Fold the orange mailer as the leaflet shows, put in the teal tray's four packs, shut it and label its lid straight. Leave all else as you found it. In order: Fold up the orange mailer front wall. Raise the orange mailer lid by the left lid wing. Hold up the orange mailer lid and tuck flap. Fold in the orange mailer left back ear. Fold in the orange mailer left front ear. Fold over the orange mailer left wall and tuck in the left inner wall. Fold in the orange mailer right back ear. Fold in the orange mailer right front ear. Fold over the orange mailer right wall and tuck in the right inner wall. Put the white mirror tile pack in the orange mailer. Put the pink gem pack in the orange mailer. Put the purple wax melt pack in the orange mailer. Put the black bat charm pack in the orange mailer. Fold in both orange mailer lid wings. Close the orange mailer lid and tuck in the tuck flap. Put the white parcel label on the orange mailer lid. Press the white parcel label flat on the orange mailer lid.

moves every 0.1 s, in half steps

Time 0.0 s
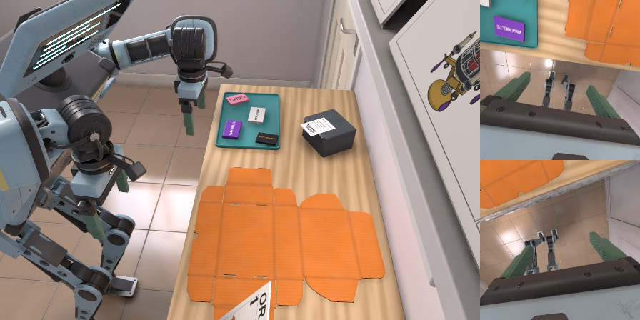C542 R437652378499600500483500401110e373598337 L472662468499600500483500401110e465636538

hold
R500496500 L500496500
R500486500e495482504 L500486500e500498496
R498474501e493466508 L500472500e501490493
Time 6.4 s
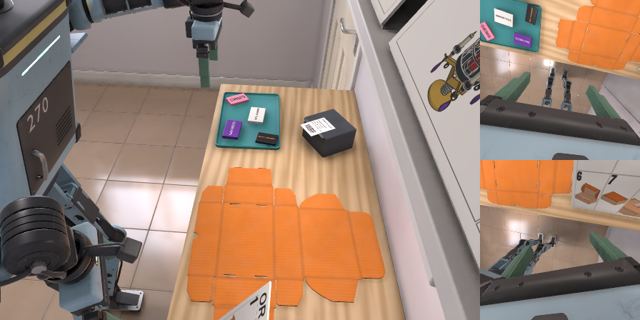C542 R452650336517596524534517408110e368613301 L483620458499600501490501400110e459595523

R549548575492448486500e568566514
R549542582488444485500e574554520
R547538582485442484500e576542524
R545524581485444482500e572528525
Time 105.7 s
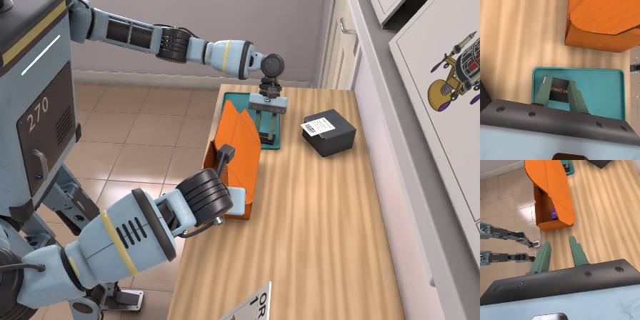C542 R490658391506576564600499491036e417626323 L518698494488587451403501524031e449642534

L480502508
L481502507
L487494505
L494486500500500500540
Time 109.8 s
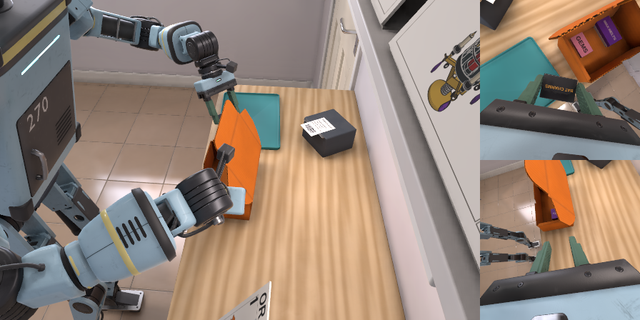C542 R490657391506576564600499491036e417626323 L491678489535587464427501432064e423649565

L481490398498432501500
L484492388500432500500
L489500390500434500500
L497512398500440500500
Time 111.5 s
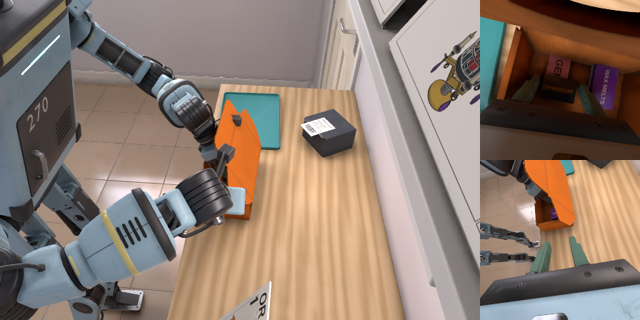C542 R490658391506576564600499491036e417626323 L498698456550586494487500401075e434666525

L486474501
L470446505e509488512
L454418509500502500500
L445408517501508497490
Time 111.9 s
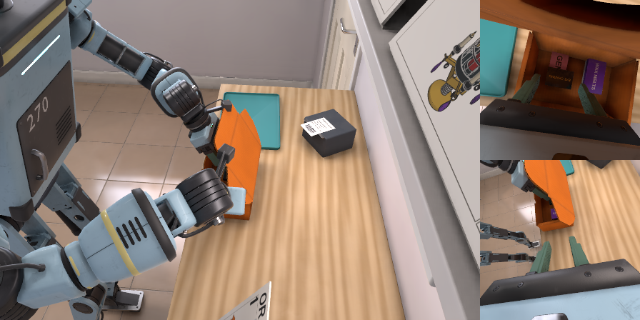C542 R490657391506576564600499491036e417626323 L492688457550586493486500401075e436664527

L463422542504532488500
L489448571508558477483
L504470587511572472500
L508478587510576470492
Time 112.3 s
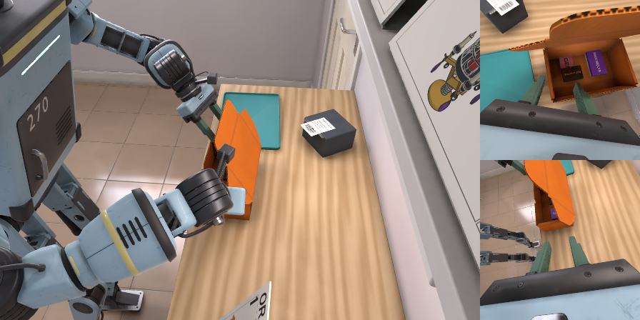C542 R490658391506576564600499491036e417626323 L488674472557578474446512417049e431657550

L513480578510578470500
R499500498499500498500 L518478568509576473494e444412614
R499504503498500490500 L519478555508566476500e462412584
R497508508498502477500 L521478543506556478500
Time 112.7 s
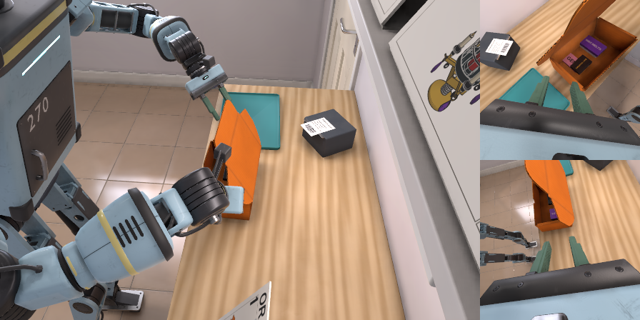C542 R490658392509576564600496491036e416626322 L491670485553570452417528451042e419640574

R493510509497502471500 L523478538505552481495
R492508512496502467500 L522478534505550481500e489456521
R491512514496502463500 L521480532505550481500
R491512516495502459500 L523480532505548481500
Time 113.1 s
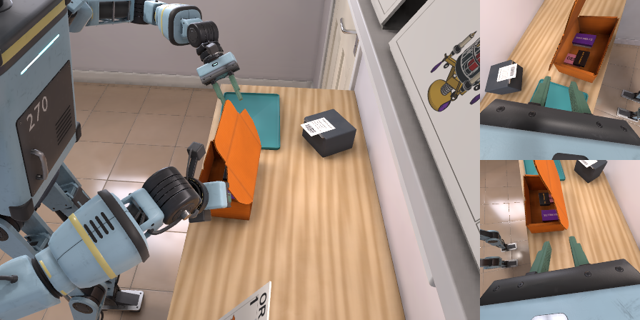C542 R488661395532573561594467490036e409628317 L497665494540565435411544490037e417630580

R500514522495502465500 L528488511503538486500
R515510528497502471500 L536490482503522490500
R517510521499502481500 L531496475502510495503
hold
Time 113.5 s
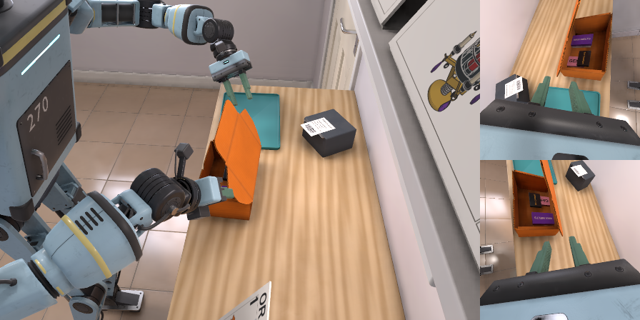C542 R491663399545567559586451490036e406631317 L503663491533564431413550504040e422633575

R499500503 L501500497
L498500501500500500496
hold
hold
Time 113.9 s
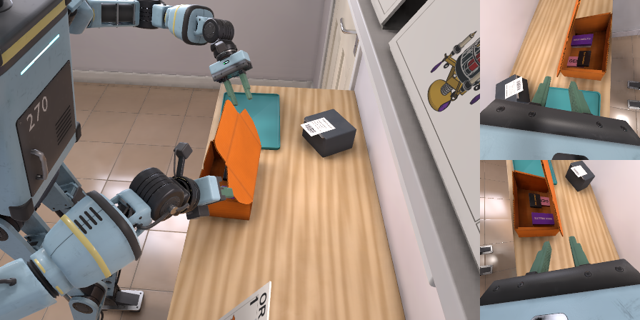C542 R490663399545567559586451490036e406631317 L503663492533564431413550504036e423633575

hold
hold
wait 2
R513514510500500500496 L509512484500500500496
R524528523500498500489 L518524469500500500489
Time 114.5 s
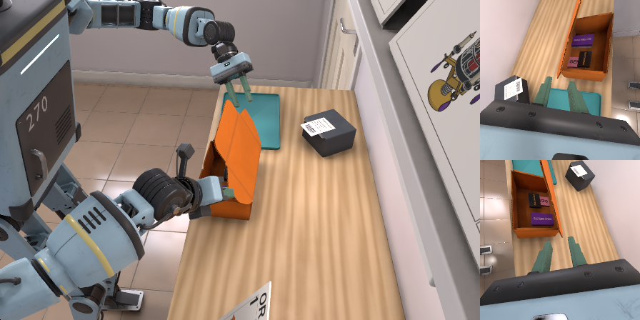C542 R492665401545567559586451490026e407632317 L504665489533564431413550504026e424634574

R529538531 L521532462
R529536531499500498493 L521532462502502499493
R524532529 L516532464
R518528525 L512526470500500500500
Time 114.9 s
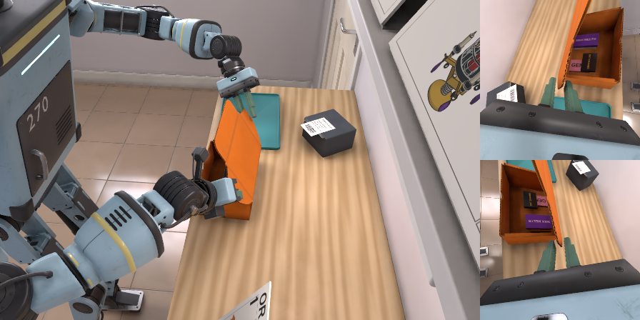C542 R498672408545567559586450491018e413637324 L508672481533564431413550506018e429639567

R510518513 L506516483
R503506503
hold
R498498501500500500482 L500500500500500500482
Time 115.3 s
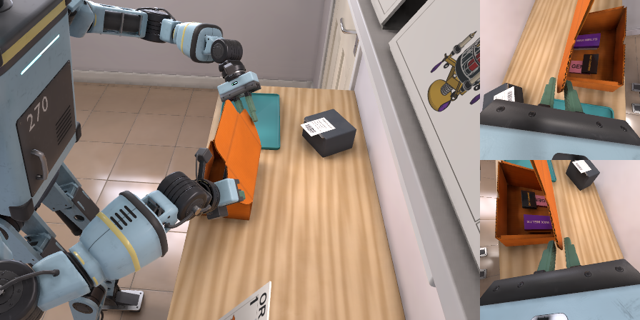C542 R499674409545567559586450491016e415638326 L509673480533564431413550505017e430640565

R500500500
hold
hold
hold
hold
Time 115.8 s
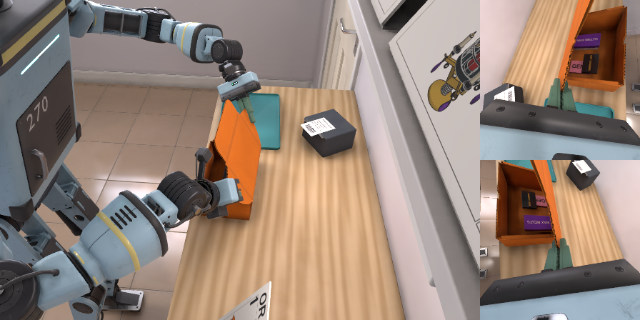C542 R499674409545567559586450491002e415638326 L509673480533564431413550505002e430640565

R502502499503506507500 L503500501498494507500
R504502499508512514500 L504502500495488515500
R502504499513520516500 L502502499493480520500
R498506501516530519500e497502497 L499504498491470525500
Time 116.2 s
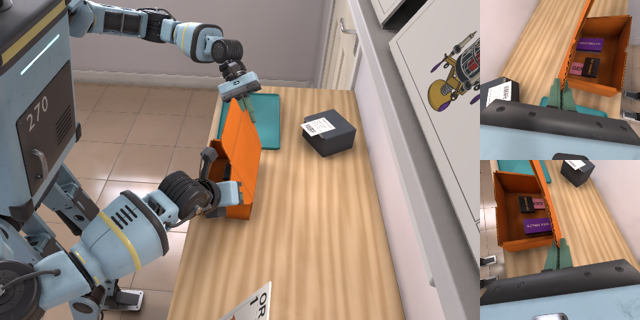C542 R499674409546567559588460476002e415639326 L509673480534565432409540493002e431640565

R494506502520540524500 L495504498489460528500
R491506506521548526500 L492504497488452530500
R489506511521556526500e491544516 L489502494488446530500e493516498
R488506513518562525500e494556528 L488502492489440528500e490540485
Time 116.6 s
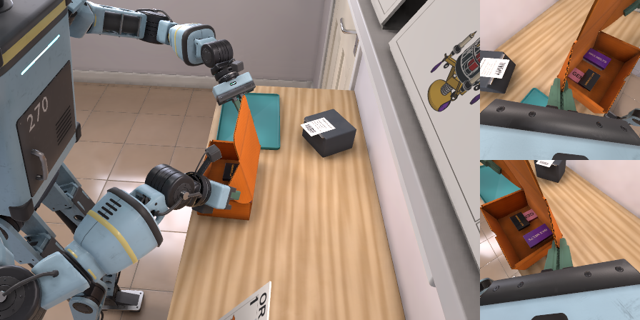C542 R498673410557567548576480438002e413643327 L507672478545566440413520455002e429641566

R487506516517564521500 L487504488491438525500e494548474
R488508520514566518500 L488502485491436521500e502542467
R489508521512566515500 L489504483493434516500
R492508523513568510500 L488504481492436512500
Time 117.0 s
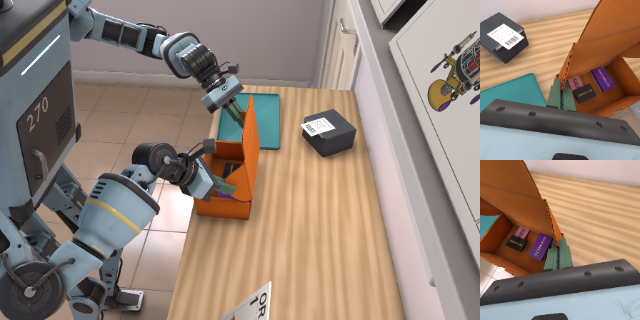C542 R495673414570568522537492407002e415654337 L505672475563568462443507418002e428651559

R492510524512566504500 L488504479491438504500
R491512525512564497500 L488504479489438498500
R491514525511560489500e509540584 L487506477488442492500
R492516523509554486500e504534576 L488508479486450486500
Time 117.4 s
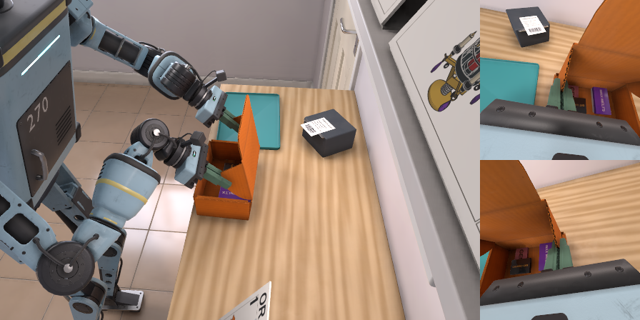C542 R493674419579561491490499401002e419664356 L502673471578562489485501401002e429663544

R495514515507534491500 L490504487489470489500
hold
L500498496498500501500
R498506501
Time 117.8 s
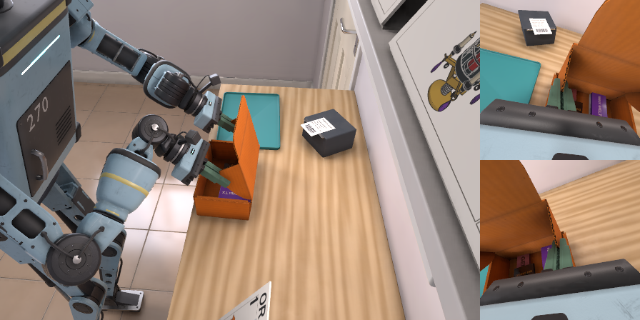C542 R493674421580558484480501402002e419667362 L501674470581559495494499400002e428667539

hold
R498508501503500501500 L499502498498500501500
R495512504501504487500 L495508498495494487500
R490516506500506472500 L489514498491488471500
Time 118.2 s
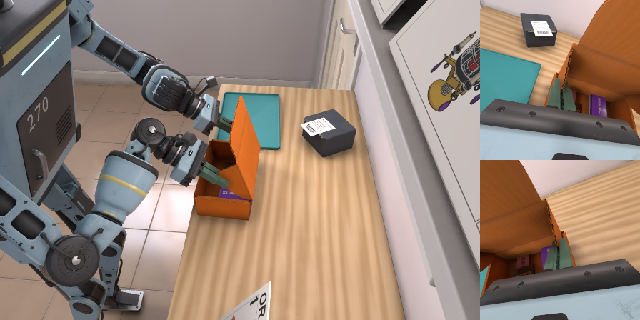C542 R492675421584551482478503403002e418668362 L501675470585552497498497400002e426668539

R485520506498504462500 L485518500491490461500
R483524505498500458500e466520485 L486520501493496455500
R484526502495498461500e469514482 L488522503497502458500
R487524501496496467500e475512486 L491522504499504464500
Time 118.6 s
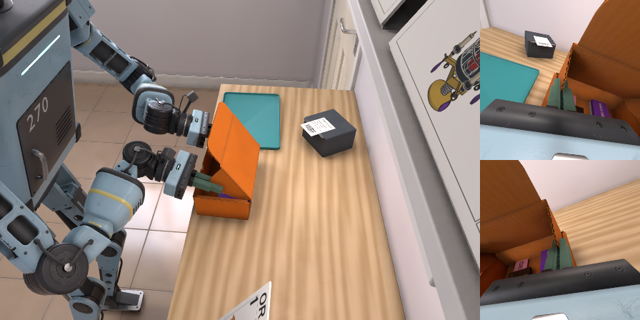C542 R489680421595524480478506403002e411672360 L498679470597525496498494400002e416674542

R492520501494494472500e480508486 L493518503499504470500
R492518501494492479500e486504486 L493518503501506474500
R494510500497494488500 L496510501502504484500
hold
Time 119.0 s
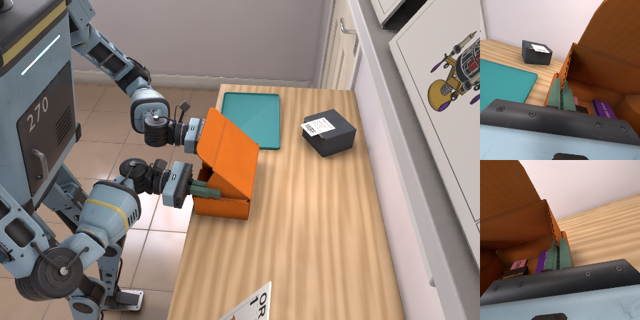C542 R488683421598509483482504402002e408673358 L496682470599510493493495400002e411676544

hold
L502500499500500500500
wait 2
R499502503503498501515
R499502503503498501511
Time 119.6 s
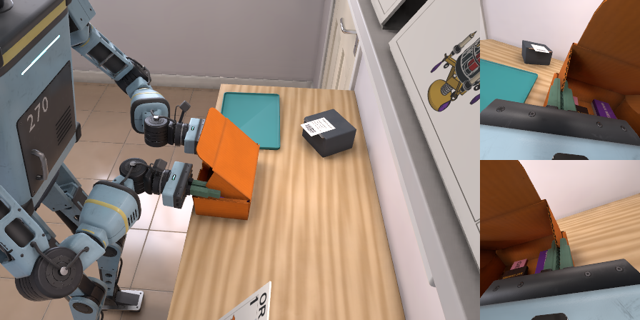C542 R488683421598509483482504402004e408673358 L496682470599510493493495400002e411676544

L500500500
hold
R499500498500500500507
R491500499
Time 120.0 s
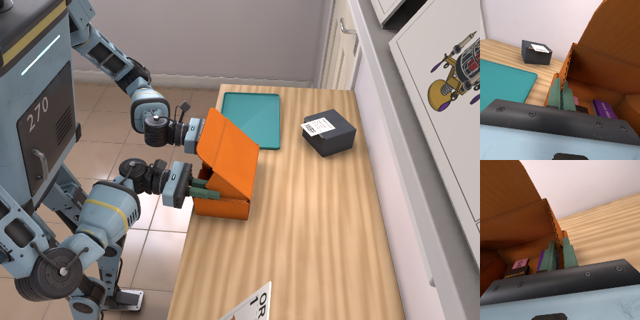C542 R488683422598510484483505402016e408673357 L496682470599510492493495400002e411676544

R478498500
R448496503498500501500
R420490503497498503508
R442482478486482518500
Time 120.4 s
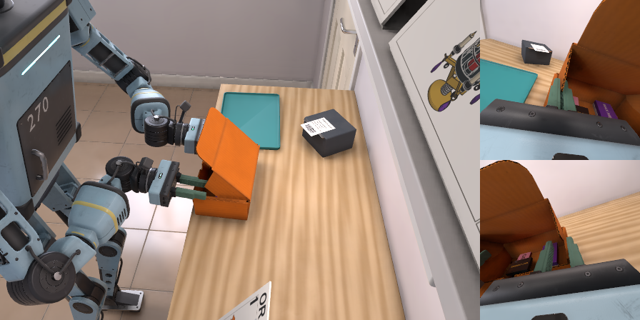C542 R477682423598511485484504401028e403676356 L496682470599510493493495400002e411676544

R485476439473464536500e473454388
R510468432469456542509e472442384
R513462456472458539500e493440417
R511458479475460535500e525430439
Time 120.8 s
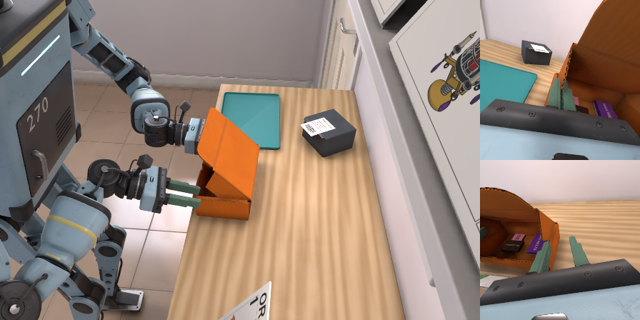C542 R476677411594535505511486402037e399665335 L496682470599510493493495400002e411675544

R510458487475462535509e544418448
R512458493473462536500
R513454499473464536500
R511454500474464538510e555444504
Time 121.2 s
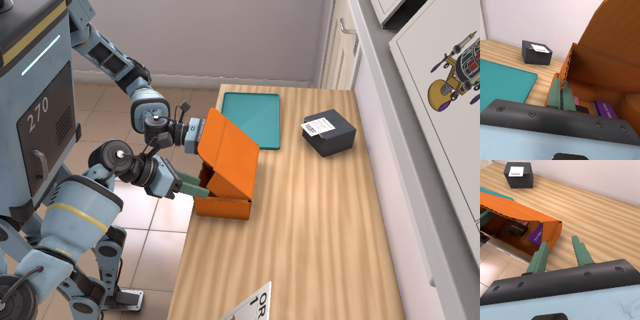C542 R479666409574563522547474416046e410647327 L496682470599510493493495400002e411676544

R511450502471460541500e556468528
R511444502468454545500e567460540
R515442516467450547513e589436558
R521450543466450550500
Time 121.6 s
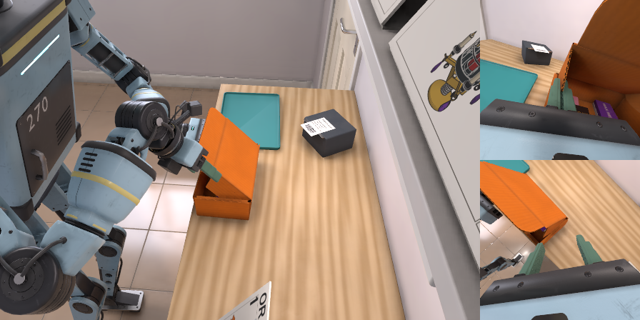C542 R482654410541588524580479443069e425636335 L496682470599510493493495400002e411675544

R524460572467452547513e602414613
R527472590472460539500e586408621
R529484596478468532510e566410625
R527498590480472527500e545432626
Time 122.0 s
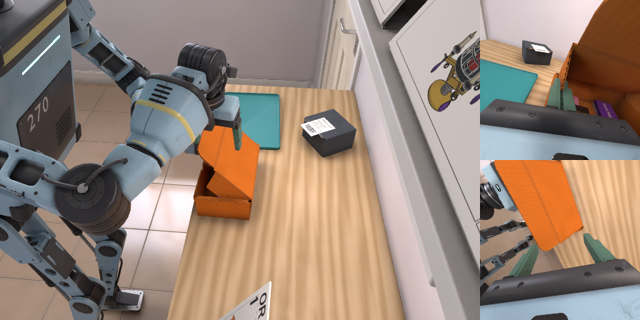C542 R488648428505599511597498475092e444617361 L496682470599510493494496400002e411676544

R524500583483476522500e528442627
R516522569489484515500e513468600
R509542550496494506500e505500562
R498554529
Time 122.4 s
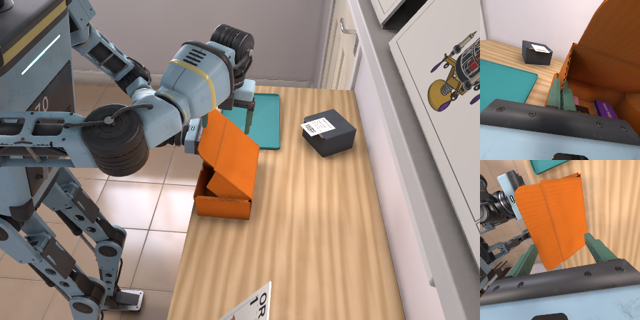C542 R491651444491600501599509487092e448610383 L496682470599510493494495400002e411676544

R488550513500500500500
R487546505501500502500
R489550504501502504500
R494554502502502506500
